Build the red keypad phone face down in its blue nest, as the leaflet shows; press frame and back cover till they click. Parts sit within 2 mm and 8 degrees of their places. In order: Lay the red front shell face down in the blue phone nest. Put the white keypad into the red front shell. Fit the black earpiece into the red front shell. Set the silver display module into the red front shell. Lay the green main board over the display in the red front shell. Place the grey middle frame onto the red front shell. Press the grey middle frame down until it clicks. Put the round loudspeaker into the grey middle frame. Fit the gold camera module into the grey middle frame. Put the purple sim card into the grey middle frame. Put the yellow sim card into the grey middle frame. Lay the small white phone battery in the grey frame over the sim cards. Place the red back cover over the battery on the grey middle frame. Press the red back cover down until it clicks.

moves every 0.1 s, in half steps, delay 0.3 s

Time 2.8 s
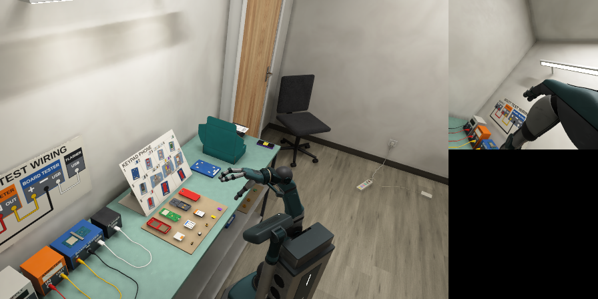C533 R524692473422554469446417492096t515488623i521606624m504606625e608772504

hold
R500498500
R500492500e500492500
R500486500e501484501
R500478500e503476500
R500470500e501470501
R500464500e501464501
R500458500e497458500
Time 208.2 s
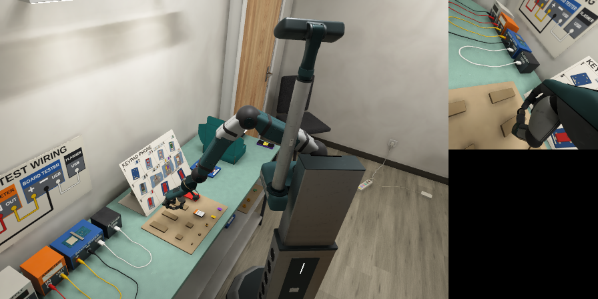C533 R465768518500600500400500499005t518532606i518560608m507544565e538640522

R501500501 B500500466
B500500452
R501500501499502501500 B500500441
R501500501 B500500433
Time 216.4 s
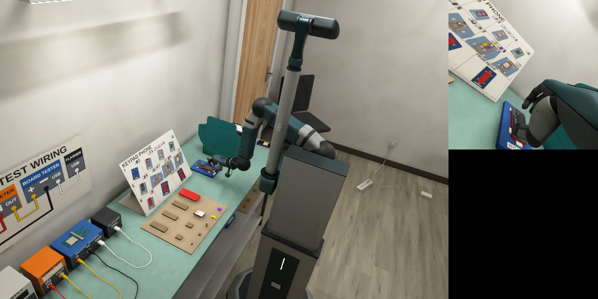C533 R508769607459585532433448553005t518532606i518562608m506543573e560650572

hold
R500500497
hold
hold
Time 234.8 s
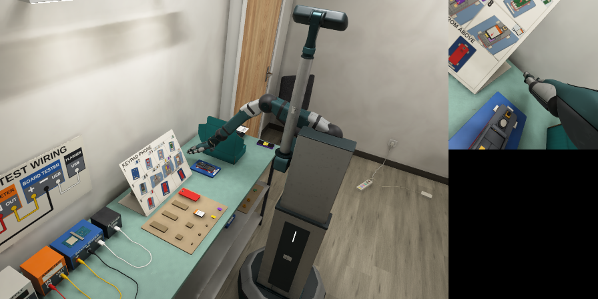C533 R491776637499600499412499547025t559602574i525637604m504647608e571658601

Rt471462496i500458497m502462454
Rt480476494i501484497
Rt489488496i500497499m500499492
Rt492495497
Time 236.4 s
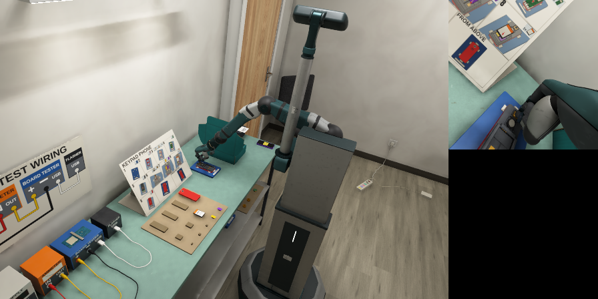C533 R490779634500600500410500544000t521544580i518546624m506544575e570660600

R499506501i499503501
hold
R499506501
Ri499504501
R499506501
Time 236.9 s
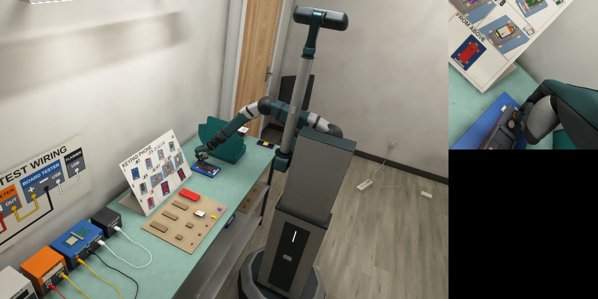C533 R490779635499600500410500544000t521544580i517546624m506544575e570661600

hold
Ri499504501
hold
R503498500
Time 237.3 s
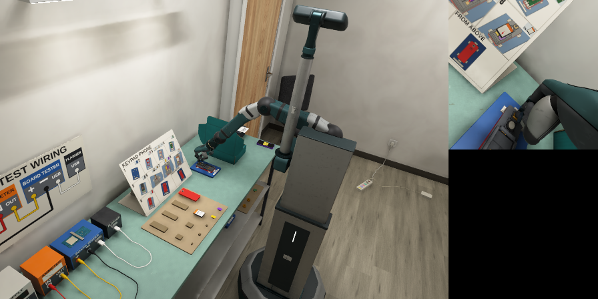C533 R489780635500600500410500544000t521544580i517547624m506544575e570661600

R503490500i499505502
R504482504
R506472511501502501500i500502501
R508468514i500498499
R508472514500502500500
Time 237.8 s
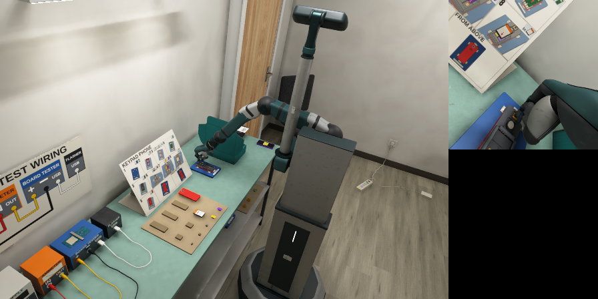C533 R489778635500600500410500544000t521544580i517549625m506544575e570661600

R506480511
R504488507
R501492504i500502501
R501496501500500500500
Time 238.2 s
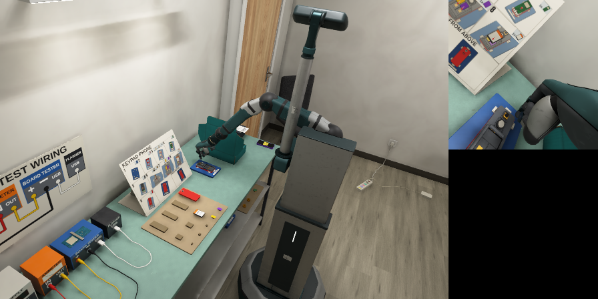C533 R491773638499600500411499545000t521544580i517546624m506544575e572656601

hold
hold
hold
R499508493
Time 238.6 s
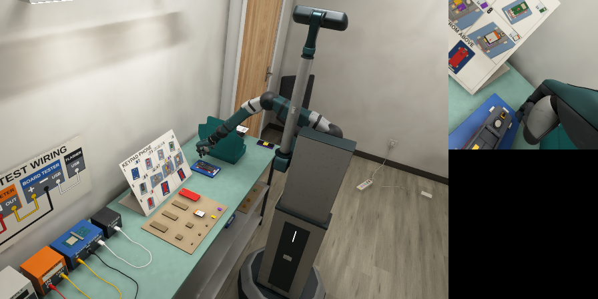C533 R491771638500600500411499545000t521544580i518547624m506544575e572654601

R496518487500498500500
R495524483
R496524482500498500500
R497520486500498500500
R499516493
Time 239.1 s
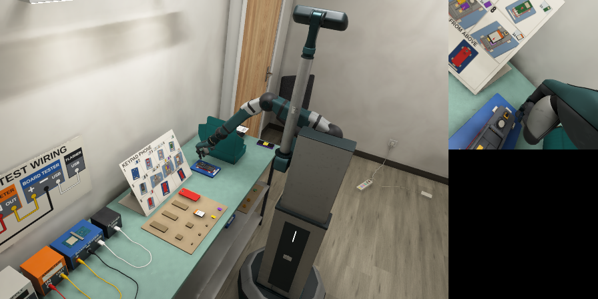C533 R491774637500600500410500544000t521544580i518548625m506544575e572655601

R500514497
R501510499
R501508499
R500506500
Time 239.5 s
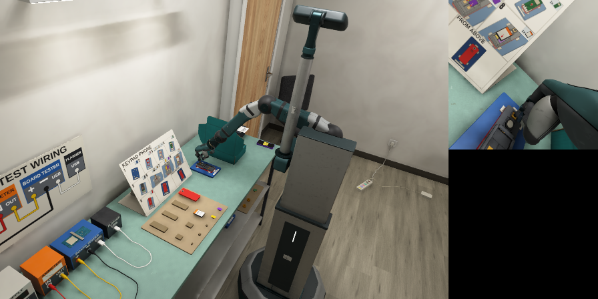C533 R490778634500600500410500543000t521544580i518548625m506544575e570659600

hold
hold
Ri499501500
R500506500
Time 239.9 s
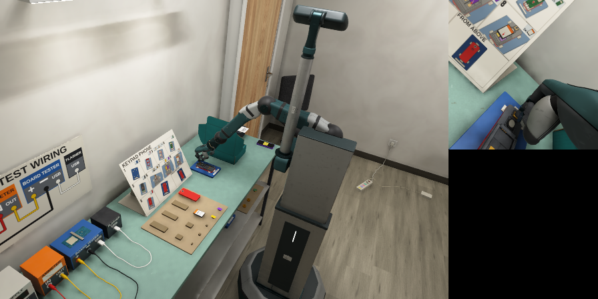C533 R490779634499600500410499543000t521544580i518547624m506544575e570660600

R499506501i499502501
R499504501
R499504501i499503501
Ri499503501
hold
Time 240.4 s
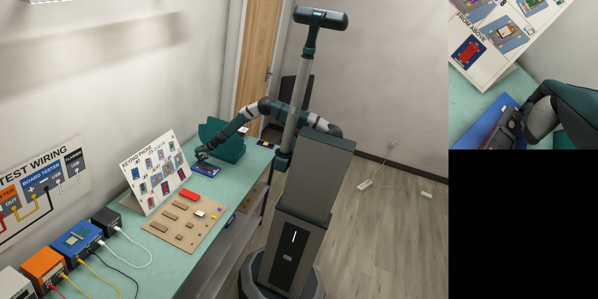C533 R489779634499600500410499543000t521544580i518545624m506544575e570661600

Ri499502501
R500502500
hold
R501494501
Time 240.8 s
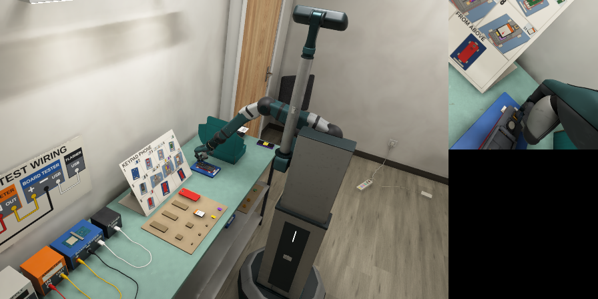C533 R489780635499600500410500543000t521544580i517548625m506544575e570661600

R503486503
R503476509500502500500
R507470513i500501500
R508468514500502500500
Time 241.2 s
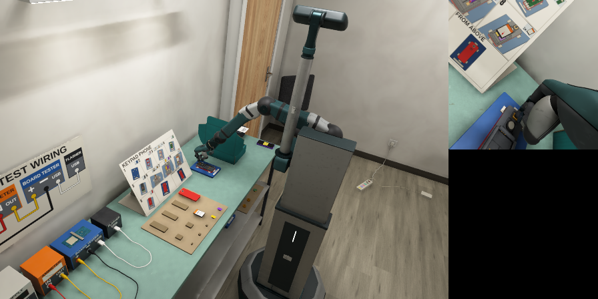C533 R489779635500600500410500543000t521544580i517548624m506544575e570661600

R508474514500502500500i500501500
R504482510500502500500i500502501
R503492506i500502501
hold
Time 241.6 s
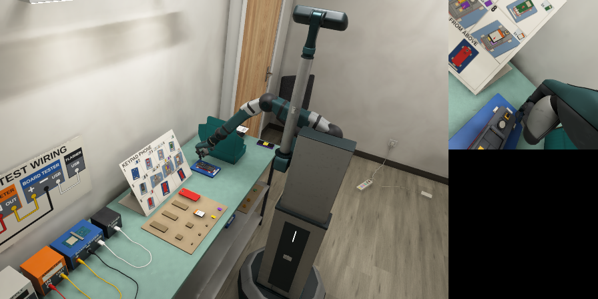C533 R490773637499600500411500545000t521544580i518546624m506544575e571656601

hold
hold
R503510489
R507520479500498500500
R507524476500496500500
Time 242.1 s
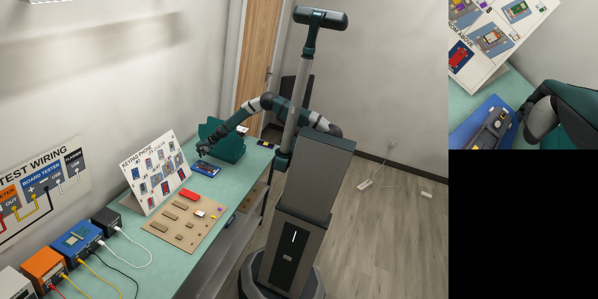C533 R491771638500600500411500545000t521544580i518548625m506544575e572654601

R504522482
R503520489500498500500
R501516496
R501510499
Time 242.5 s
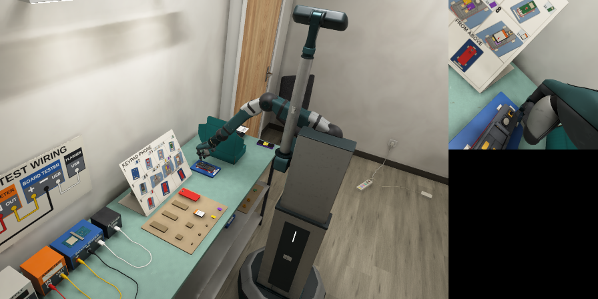C533 R492775635500600500410500544000t521544580i518548625m506544575e571655600

R501508499
hold
R500502500
hold
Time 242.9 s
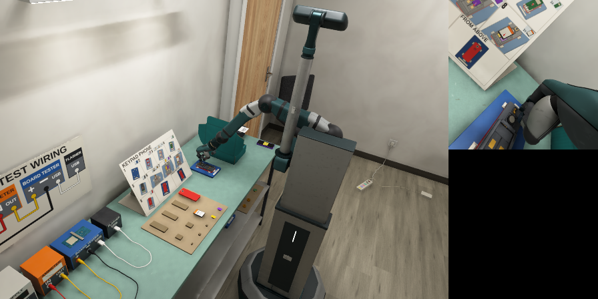C533 R492778634500600500410500543000t521544580i518548625m506544575e571658600

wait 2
R501502499
R500504497
R499504499
R496500501
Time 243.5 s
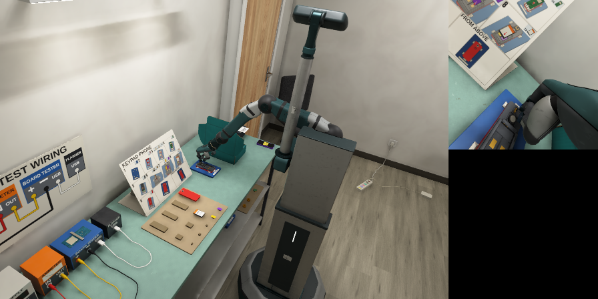C533 R492779634500600500410500543000t521544580i518548625m506544575e571658600

R496498504
R496498504
hold
hold
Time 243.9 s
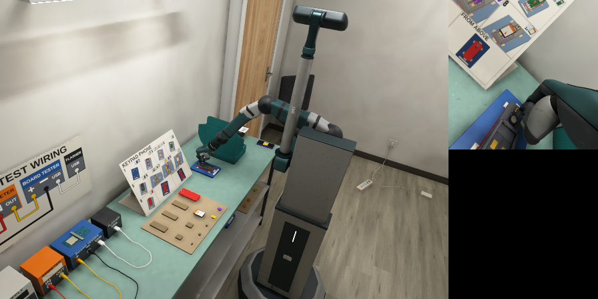C533 R492779634500600500410500543000t521544580i518548625m506544575e570659600

hold
R501492499
R504484499
R506474506500502500500
R508470514
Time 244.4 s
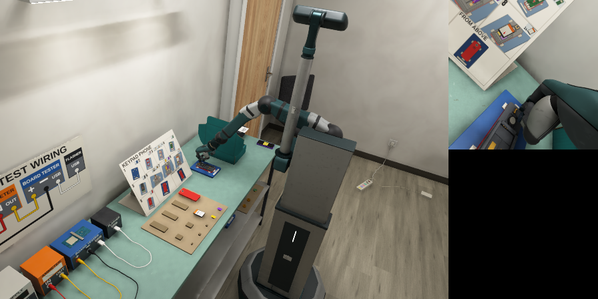C533 R491779634500600500410500543000t521544580i518548625m506544575e570659600

R508470514500502500500
R508476511500502500500
R504482510500502500500
R503492506
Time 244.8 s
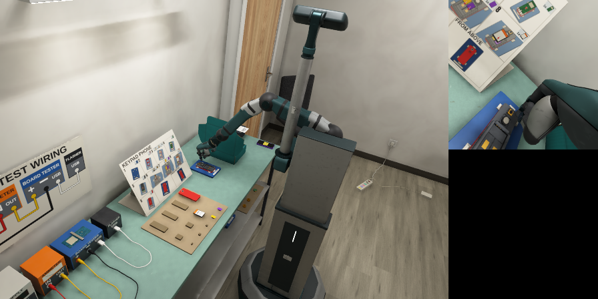C533 R492774636500600500410499544000t521544580i518548625m506544575e572655601

hold
R501498501
hold
hold
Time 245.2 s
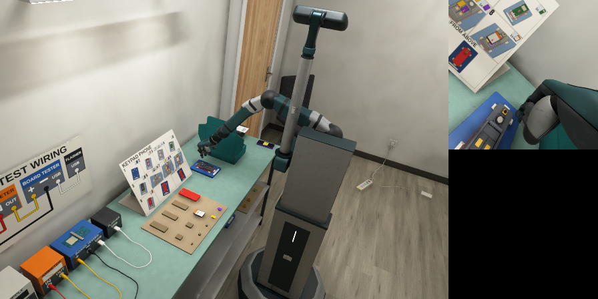C533 R493771637499600500411499545000t521544580i518548625m506544575e573652601

hold
Rt499500508i498509502
Rt498492529i497527504
Rt495467543i497546502
Rt495449535i499547499
Rt496453517i500537495
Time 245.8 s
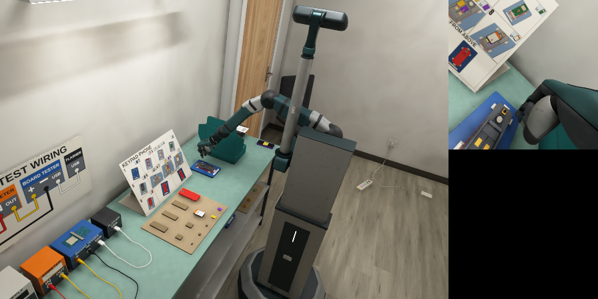C533 R493771638500600500411500545000t521544582i517549625m506544575e573652601

Rt499470501
Rt499487498
hold
hold
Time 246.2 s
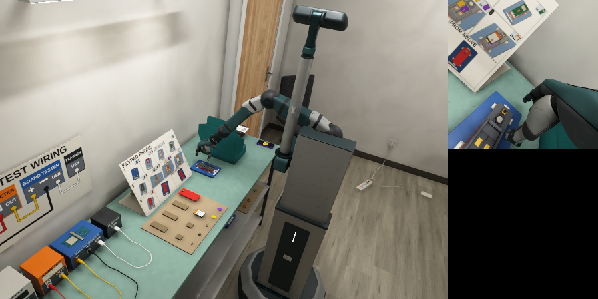C533 R493771638500600500411500545055t516501625i515598626m506544575e573652601

Rt500499500
hold
hold
R507498493501500504500t500513501i500491501
